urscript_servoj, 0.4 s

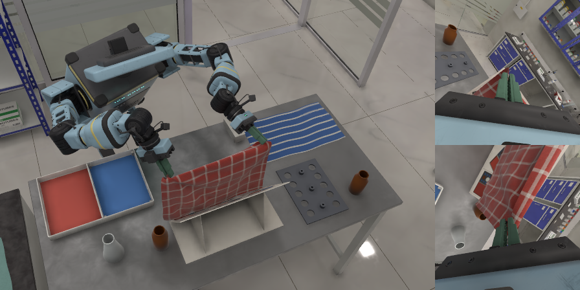R joints 149 25 -83 62 87 -89 -83, 683 -192 1203, 55 8 -83, 70 50 51, 4. L joints 145 20 -100 68 47 -57 101, 795 151 1202, 96 8 -28, 22 -83 51, 3. Torso joints 349. Base. Camera 1337 -640 2361, -43 44 -79, 68 73 4
servoj([2.5955, 0.4407, -1.4559, 1.0877, 1.5179, -1.5478, -1.4532]) # right
rq_move(245) # right
servoj([2.5385, 0.3504, -1.7403, 1.1841, 0.8196, -0.9900, 1.7625]) # left
rq_move(248) # left
set_torso([0.349])
set_base([0.000, 0.000, 0.0000])

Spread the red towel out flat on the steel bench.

servoj([2.5762, 0.4371, -1.4569, 1.1346, 1.5142, -1.5509, -1.3942]) # right
rq_move(241) # right
servoj([2.5262, 0.4025, -1.7444, 1.2354, 0.8147, -0.9989, 1.7573]) # left
rq_move(242) # left
